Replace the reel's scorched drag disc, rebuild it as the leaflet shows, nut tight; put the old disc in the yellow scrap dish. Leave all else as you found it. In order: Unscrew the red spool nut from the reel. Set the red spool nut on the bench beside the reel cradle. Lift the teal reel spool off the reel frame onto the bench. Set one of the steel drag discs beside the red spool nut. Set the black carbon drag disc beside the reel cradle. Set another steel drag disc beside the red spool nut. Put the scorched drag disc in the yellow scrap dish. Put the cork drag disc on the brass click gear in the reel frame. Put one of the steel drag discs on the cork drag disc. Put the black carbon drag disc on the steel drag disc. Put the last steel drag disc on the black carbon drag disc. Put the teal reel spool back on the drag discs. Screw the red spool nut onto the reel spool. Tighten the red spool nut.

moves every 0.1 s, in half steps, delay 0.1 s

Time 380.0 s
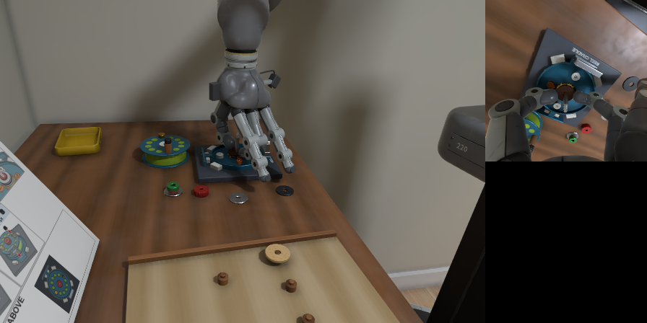C527 R502578419500600500560500420025t500474658i530623659m500522660r470623658e577448435

Ri500492506r500492506
Ri500492506m500495498r500492506
R500498500i500492505r500492505
R500484500i500492505r500492505
R500466500i500492505r500492505
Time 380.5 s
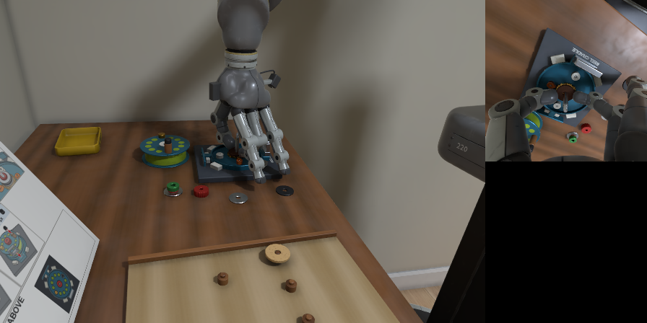C527 R502578419500600500560500420025t500474658i530609669m500522660r470609669e578447435

R500450500i500492504r500493504
R500442500
R498438501
R490442502498504501500
R457464507497514503500e491506504
